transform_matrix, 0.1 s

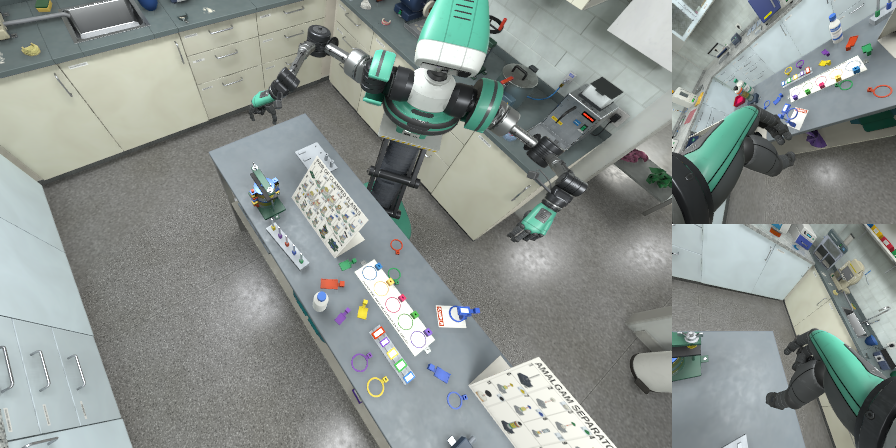R 254 -599 284, 0 0 -100, 16 -99 0, 47, tips 15 5 125, 15 89 126, 6 44 75, -10 40 66, -21 39 59. L 467 401 321, 0 0 -100, -92 39 0, 18, tips 15 -31 124, 23 -64 125, 6 -63 125, -10 -40 66, -22 -39 59. Base. Camera 1100 -163 1214, -46 -3 -88, -27 96 10
right matrix: 0.988 0.155 -0.001 0.254 0.155 -0.988 0.001 -0.599 0.000 -0.001 -1.000 0.284; gripper: 0.047; thumb: 0.015 0.005 0.125; index: 0.015 0.089 0.126; middle: 0.006 0.044 0.075; ring: -0.010 0.040 0.066; little: -0.021 0.039 0.059
left matrix: -0.388 -0.922 0.001 0.467 -0.922 0.388 0.001 0.401 -0.001 0.000 -1.000 0.321; gripper: 0.018; thumb: 0.015 -0.031 0.124; index: 0.023 -0.064 0.125; middle: 0.006 -0.063 0.125; ring: -0.010 -0.040 0.066; little: -0.022 -0.039 0.059
base: 0.000 0.000 0.000

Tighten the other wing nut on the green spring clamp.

right matrix: 0.975 0.224 -0.004 0.231 0.224 -0.975 0.009 -0.601 -0.002 -0.010 -1.000 0.289; gripper: 0.046; ring: -0.010 0.040 0.065
left matrix: -0.388 -0.922 0.001 0.467 -0.922 0.388 0.002 0.401 -0.002 0.000 -1.000 0.321; thumb: 0.015 -0.030 0.124; index: 0.024 -0.064 0.125; little: -0.021 -0.039 0.059
